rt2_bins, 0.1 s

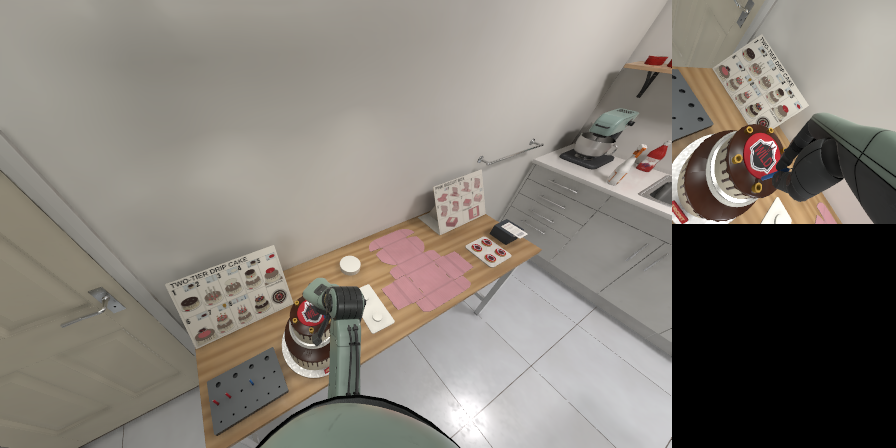R 487 146 1094, 19 -12 -97, 54 84 0, 0, tips 20 44 148, 22 66 151, 8 53 81, -13 50 72. Base. Head 13 42. Camera 112 18 1816, 72 17 -67, 22 -97 0

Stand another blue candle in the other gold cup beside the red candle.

0 131 124 127 126 127 129 255 128 128 128 128 128 128 128 128 128 128 128 128 128 128 128 128 128
